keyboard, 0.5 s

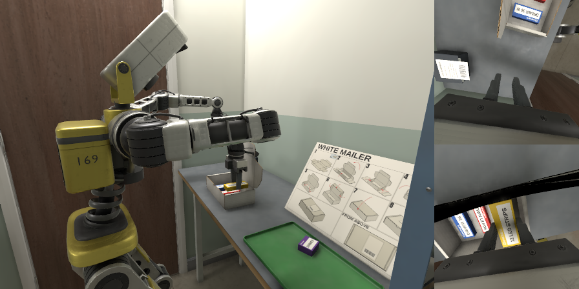R 77 373 847, 0 100 -1, 36 -1 -93, 39. L -1 243 1140, 1 100 0, -93 1 -37, 25. Base. Camera 455, 0 23 97, 100 1 0

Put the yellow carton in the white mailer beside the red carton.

R> a1 f58 w5 z12
